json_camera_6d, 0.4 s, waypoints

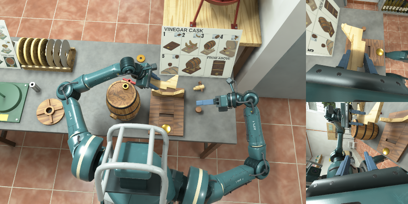R 208 4 1132, -93 9 35, 34 -3 94, 43. L 18 -90 1259, 60 32 73, -18 95 -26, 39. Base. Camera 1377, 0 -36 -93
{"right": {"position": [0.208, 0.004, 1.132], "rotation": [-0.094, -0.996, 0.005, 0.344, -0.028, 0.939], "gripper": 0.043}, "left": {"position": [0.018, -0.090, 1.259], "rotation": [0.777, -0.027, -0.629, -0.178, 0.948, -0.262], "gripper": 0.039}, "base": [0.000, 0.000, 0.000]}

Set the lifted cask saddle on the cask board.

{"right": {"position": [0.208, 0.004, 1.132], "rotation": [-0.094, -0.996, 0.004, 0.344, -0.028, 0.939], "gripper": 0.043}, "left": {"position": [0.037, -0.041, 1.211], "rotation": [0.520, 0.294, -0.802, -0.485, 0.875, 0.007], "gripper": 0.029}, "base": [0.000, 0.000, 0.000]}
